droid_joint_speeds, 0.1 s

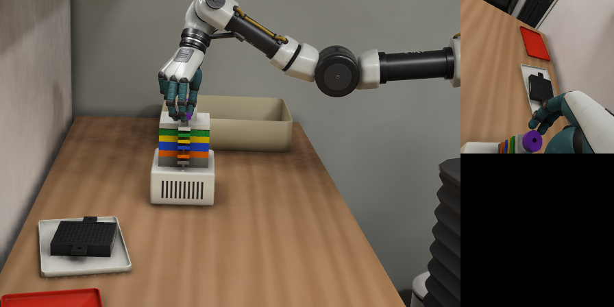R joints 79 18 45 39 -101 -54, 669 -318 209, 0 0 -100, 61 79 0, 30, tips 15 25 124, 25 69 125, 7 70 125, -10 40 59, -22 40 54. Torso joints 297. Base. Camera 948 1258 623, -23 -93 -30, -97 22 5

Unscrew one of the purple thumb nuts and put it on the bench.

[-0.44, -0.07, 0.85, -0.46, 0.17, 1.20, 0.68, 0.000, 0.000, 0.000, -0.011, 0.008, 0.000, 0.000, 0.000, 0.000, 0.000, 0.000, 0.000, 0.001, -0.010, 0.012, 0.000, 0.000, 0.000, 0.00]
